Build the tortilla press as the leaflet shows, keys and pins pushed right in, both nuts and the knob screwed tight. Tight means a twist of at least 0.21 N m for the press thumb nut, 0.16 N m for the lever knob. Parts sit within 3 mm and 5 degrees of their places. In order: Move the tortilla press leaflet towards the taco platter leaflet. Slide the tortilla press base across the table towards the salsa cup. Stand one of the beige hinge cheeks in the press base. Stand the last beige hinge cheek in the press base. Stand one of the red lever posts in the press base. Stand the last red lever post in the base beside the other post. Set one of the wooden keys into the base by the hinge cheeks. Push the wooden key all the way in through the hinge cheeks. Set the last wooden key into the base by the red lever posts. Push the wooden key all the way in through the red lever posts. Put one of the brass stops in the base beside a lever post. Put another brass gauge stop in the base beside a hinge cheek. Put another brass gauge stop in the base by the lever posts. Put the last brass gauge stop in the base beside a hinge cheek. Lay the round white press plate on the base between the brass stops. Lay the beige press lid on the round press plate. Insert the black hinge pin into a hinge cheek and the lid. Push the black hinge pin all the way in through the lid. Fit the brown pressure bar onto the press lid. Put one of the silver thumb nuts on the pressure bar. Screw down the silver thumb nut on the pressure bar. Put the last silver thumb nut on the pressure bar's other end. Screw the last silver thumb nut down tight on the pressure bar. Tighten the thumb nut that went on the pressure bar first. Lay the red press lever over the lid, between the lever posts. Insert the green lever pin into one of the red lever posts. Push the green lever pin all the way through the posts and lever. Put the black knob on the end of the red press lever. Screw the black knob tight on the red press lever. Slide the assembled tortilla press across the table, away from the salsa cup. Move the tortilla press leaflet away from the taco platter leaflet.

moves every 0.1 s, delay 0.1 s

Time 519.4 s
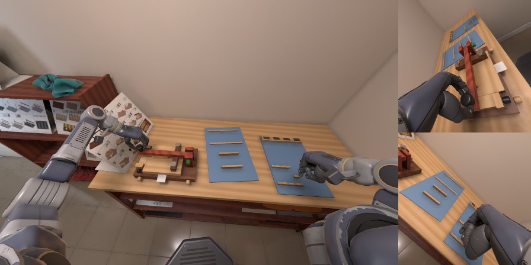C546 R594611307500600499489501599000t521544580i517548624m506544575r490540566l478538559e602620234 L424637354499600499409498458034t516478625i524428625m506429625r490458556l478458551e397599271

L500499498501446500500t499501500i500499500m500499500r500503503
L501499499501448500500t499501500r500501506l501502506
L502499500501449500500m500499500l501501503
L502500500500450500500r500501503l500500502
L501500499500450500500r500500502l500500502e512512503
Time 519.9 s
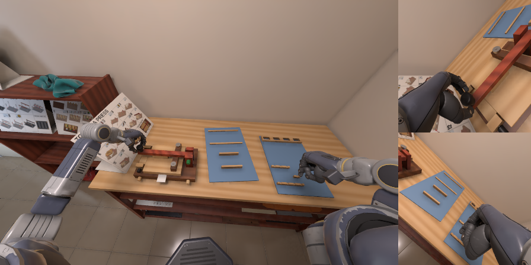C546 R594611307500600499489501599000t521544580i517548624m506544575r490540566l478538559e602620234 L425637354499600499485499401036t515479625i524428625m506427625r490460562l478460556e398610258

L500500499500448500500r500500502
L500499499500448500500t500497500i500502500m500502500r500499503l501501503
L500499499500465501500t500494500i500505500m500505500
hold
L499501498499497501500t500496500i500505500m500505500
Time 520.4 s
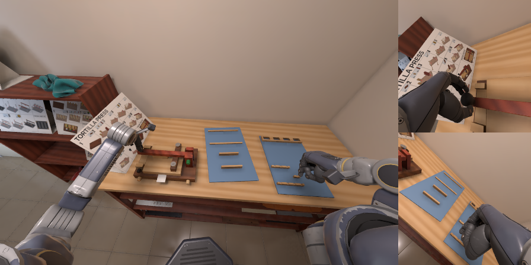C546 R594611307500600499489501599000t521544580i517548624m506544575r490540566l478538559e602620234 L425636354500600500551500414029t515475625i524431625m506430625r491460566l479461559e405613265

Lt500494498i500503499m500502499
L500501499499518500500t501480494i499508498m500508497r500500498l500500498e490496491
L500501499499540500500t503469488i498514495m499513494r500500497
L499500498500550499500m499514495l501500497
L499500498500552499500i498516495m500515494r500500497
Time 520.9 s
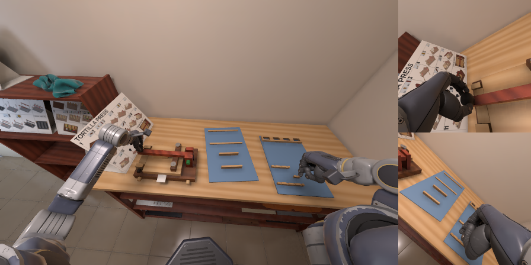C546 R594611307500600499489501599000t521544580i517548624m506544575r490540566l478538559e602620234 L425637354499600499507499400023t516471624i523433625m505432624r491460563l479461557e399611259

L499500499500551499500m500514495r499500497l501499498
L499500500500550499500t501474490i498514496l500500498
L499500500500551499500t500477492i498512497m500512496r500500497l500500498
L500500499500554499500t500480493i499511497m500510496l500500498
L500500499500555499500t499482494i499510497m500509497r500499497l500499498e504472539
